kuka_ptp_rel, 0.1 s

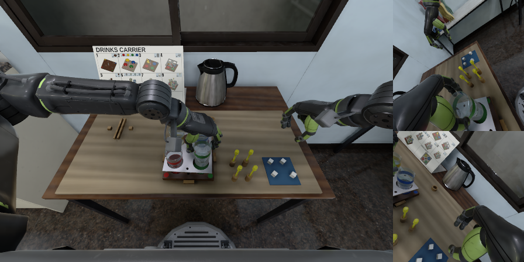R joints 113 86 -107 134 73 -62 38, 390 -293 214, 0 0 -100, 97 25 0, 40, tips 15 19 124, 24 74 125, 6 75 125, -10 40 66, -21 39 60. L joints 95 33 -97 122 81 -49 18, 359 -20 178, 0 0 -100, -26 97 0, 52, tips 15 -13 124, 24 -80 125, 6 -81 125, -10 -42 56, -22 -41 51. Torso joints 384. Base. Head 0 52. Camera 97 -2 586, 62 0 -78, 0 -100 0

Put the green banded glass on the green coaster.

R: GRIP(40.2)
L: PTP_REL {A1 -0.15, A2 -0.01, A3 -0.09, A4 0.00, A5 -0.22, A6 0.07, A7 0.04}
L: GRIP(37.3)
